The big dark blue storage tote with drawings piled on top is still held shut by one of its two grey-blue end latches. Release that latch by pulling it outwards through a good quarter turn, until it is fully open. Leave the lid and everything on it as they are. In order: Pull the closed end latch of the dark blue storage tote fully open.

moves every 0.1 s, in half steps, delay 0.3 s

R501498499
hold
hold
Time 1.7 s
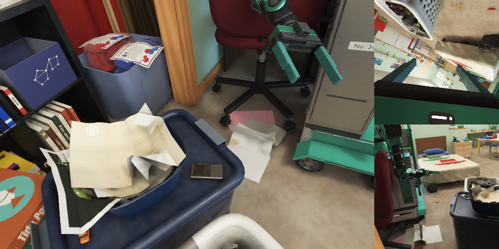C544 R569595377514531406591532524128e533488473

hold
hold
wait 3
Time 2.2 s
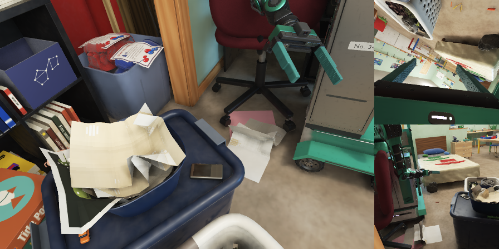C544 R569595377514531406591532524128e533488473

hold
hold
hold
hold
R499500501501500501460
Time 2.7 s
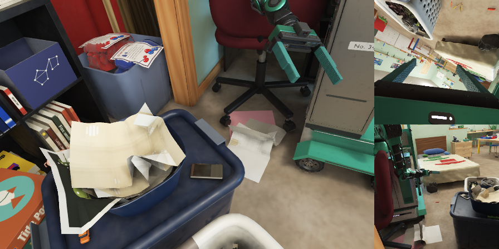C544 R569595377514531406591532524128e533488473

R483500502504494507460
R465502503508488514460
R446506504515482524500
R433508505519476532460
R425508508523472539460
